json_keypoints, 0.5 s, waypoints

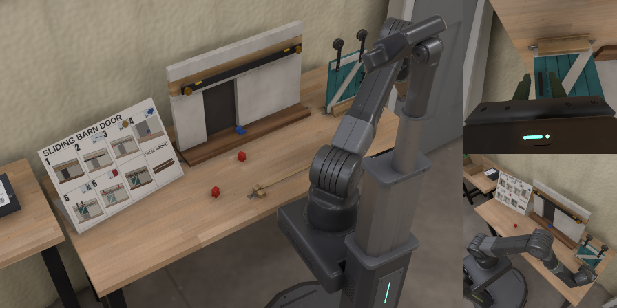R 550 -513 127, 70 5 -71, -7 100 0, 35. Base. Camera -846 713 1430, 68 -30 -67, -44 -90 -4
{"arm": {"points": [465.9, -519.5, 212.0, 552.3, -540.5, 126.8, 548.3, -485.8, 126.9]}, "base": [0.0, 0.0, 0.000]}

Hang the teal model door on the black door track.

{"arm": {"points": [516.3, -516.7, 209.2, 603.1, -538.1, 124.7, 599.1, -483.4, 124.5]}}
